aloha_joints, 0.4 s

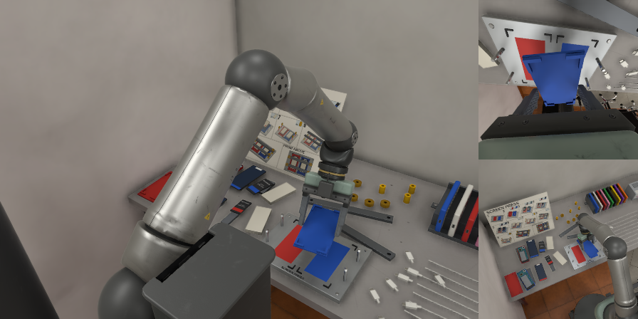R joints 92 44 -3 90 -4 74 -14, -16 -468 103, -7 47 -88, -98 -20 -3, 79. Torso joints 525. Camera -318 177 757, 54 -64 -55, -79 -62 -5
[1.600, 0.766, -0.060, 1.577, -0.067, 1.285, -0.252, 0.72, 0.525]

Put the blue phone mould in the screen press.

[1.667, 0.853, -0.096, 1.583, 0.011, 1.203, -0.198, 0.66, 0.525]
